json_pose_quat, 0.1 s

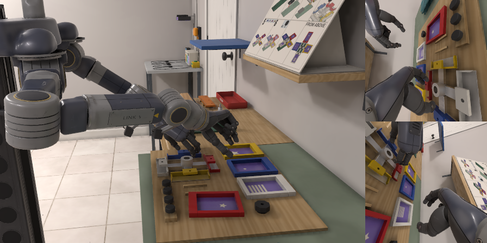R 560 -286 157, 63 -9 -77, 39 90 21, 50, tips 15 14 124, 24 79 125, 6 80 125, -10 40 67, -21 39 59. L 467 -85 75, 41 38 -83, -68 73 1, 53, tips 15 -13 124, 24 -81 125, 6 -81 125, -10 -40 66, -22 -40 59. Base. Camera 309 -1153 517, 13 94 -31, 99 -14 -2
{"right": {"position": [0.560, -0.286, 0.157], "rotation": [0.338, 0.225, 0.913, 0.033], "gripper": 0.050, "thumb": [0.015, 0.014, 0.124], "index": [0.024, 0.079, 0.125], "middle": [0.006, 0.080, 0.125], "ring": [-0.010, 0.040, 0.067], "little": [-0.021, 0.039, 0.059]}, "left": {"position": [0.467, -0.085, 0.075], "rotation": [0.271, -0.348, 0.891, 0.110], "gripper": 0.053, "thumb": [0.015, -0.013, 0.124], "index": [0.024, -0.081, 0.125], "middle": [0.006, -0.081, 0.125], "ring": [-0.010, -0.040, 0.066], "little": [-0.022, -0.040, 0.059]}, "base": [0.000, 0.000, 0.000]}

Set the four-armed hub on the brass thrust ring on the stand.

{"right": {"position": [0.559, -0.285, 0.157], "little": [-0.021, 0.040, 0.059]}, "left": {"position": [0.467, -0.085, 0.072], "gripper": 0.054, "thumb": [0.015, -0.012, 0.124], "index": [0.024, -0.082, 0.125], "little": [-0.021, -0.040, 0.059]}}
